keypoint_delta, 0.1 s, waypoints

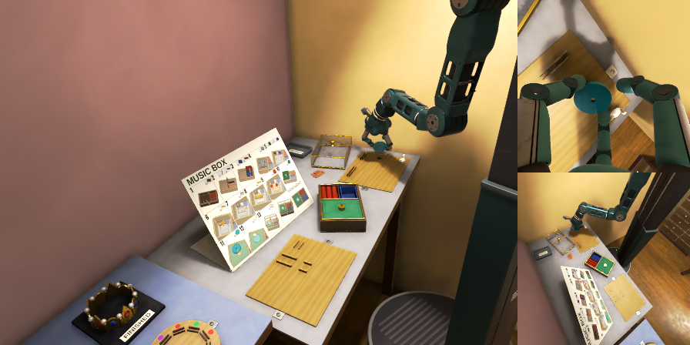R 442 658 1355, 28 88 37, 95 -20 -24, 51, tips 0 -36 153, 24 14 150, -32 18 153. Base. Camera 734, -5 48 87, 99 10 0

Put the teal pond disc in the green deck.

R462479438500505477480510497t500507498i500500500m509495498 B500500500
